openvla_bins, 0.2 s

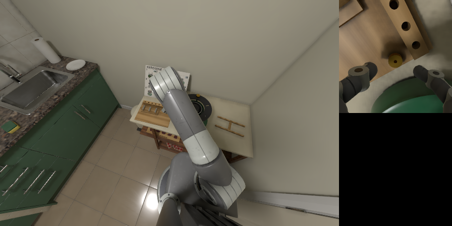R 4 -33 1020, 4 51 86, 75 -58 31, 56, tips 0 -41 176, 30 125 157, 0 39 178, -30 124 157. Base. Camera 1709, 0 -54 -84

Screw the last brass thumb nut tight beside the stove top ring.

129 133 136 128 128 128 81 128 132 128 128 128 128 128 124 128 128 128 128 128 128 128
